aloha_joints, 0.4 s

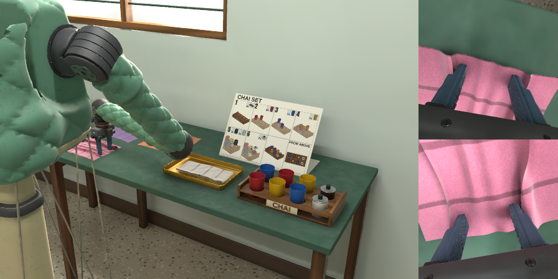R joints 41 9 -76 97 42 -97 -8, 564 193 793, 0 0 -100, 100 -7 0, 54. L joints 70 64 -110 113 64 -60 -36, 578 375 793, -1 0 -100, 100 -6 -1, 55. Torso joints 823. Base. Camera -855 -1087 1626, 82 42 -39, 46 -89 1
[1.227, 1.119, -1.920, 1.980, 1.118, -1.051, -0.620, 0.50, 0.715, 0.162, -1.330, 1.690, 0.730, -1.689, -0.140, 0.49, 0.823, 0.000, 0.000, 0.000]

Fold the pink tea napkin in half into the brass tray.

[1.229, 1.120, -1.918, 1.979, 1.124, -1.054, -0.626, 0.50, 0.716, 0.162, -1.328, 1.691, 0.733, -1.693, -0.140, 0.50, 0.822, 0.000, 0.000, 0.000]
